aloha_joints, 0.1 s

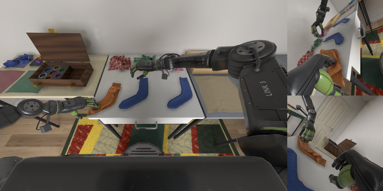R joints 97 20 -127 74 24 36 66, 538 50 864, 5 53 -85, 8 84 53, 21, tips 15 29 124, 21 65 125, 4 65 125, -12 65 122, -27 67 109. L joints 60 97 -91 122 123 -26 -62, 331 312 790, 11 -14 -98, -57 80 -18, 93, tips 15 7 124, 21 -101 125, 4 -101 125, -12 -101 122, -28 -100 104. Torso joints 331. Base. Head 0 55. Camera 94 2 1292, 57 0 -82, 0 -100 0
[1.055, 1.692, -1.582, 2.129, 2.144, -0.451, -1.089, 0.97, 0.015, 0.007, 0.124, 0.021, -0.101, 0.125, 0.004, -0.101, 0.125, -0.012, -0.101, 0.122, -0.028, -0.100, 0.104, 1.689, 0.357, -2.208, 1.284, 0.422, 0.621, 1.158, 0.22, 0.015, 0.029, 0.124, 0.021, 0.065, 0.125, 0.004, 0.065, 0.125, -0.012, 0.065, 0.122, -0.027, 0.067, 0.109, 0.331, 0.000, 0.000, 0.000, -0.002, 0.961]

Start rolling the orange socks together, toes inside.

[1.104, 1.700, -1.693, 2.091, 2.443, -0.416, -1.423, 0.97, 0.015, 0.008, 0.124, 0.021, -0.101, 0.125, 0.004, -0.101, 0.125, -0.012, -0.101, 0.122, -0.027, -0.100, 0.105, 1.689, 0.357, -2.209, 1.283, 0.422, 0.622, 1.158, 0.22, 0.015, 0.028, 0.124, 0.021, 0.065, 0.125, 0.004, 0.065, 0.125, -0.012, 0.066, 0.122, -0.027, 0.067, 0.109, 0.331, 0.000, 0.000, 0.000, -0.004, 0.961]
